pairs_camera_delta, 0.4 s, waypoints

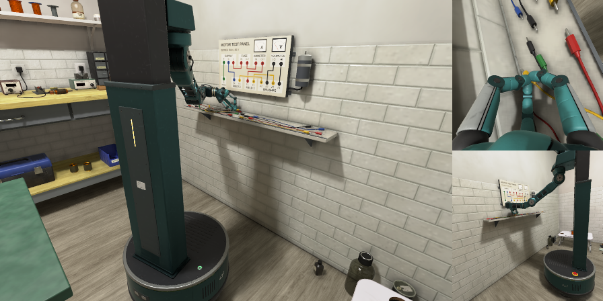R 62 -276 1499, 74 67 7, -61 62 48, 0, tips 0 -2 146, 9 5 151, -10 6 151. Base. Camera 1133, 1 -93 -37

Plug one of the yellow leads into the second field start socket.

position x=-46 y=-51 z=-39 rotation rx=+17.7 ry=-2.5 rz=-9.6 thumb thumb_x=+0 thumb_y=+2 thumb_z=-1 index index_x=-18 index_y=-10 index_z=-12 middle middle_x=+17 middle_y=-10 middle_z=-12 | base forward=+0 left=+0 turn_left=+0.0
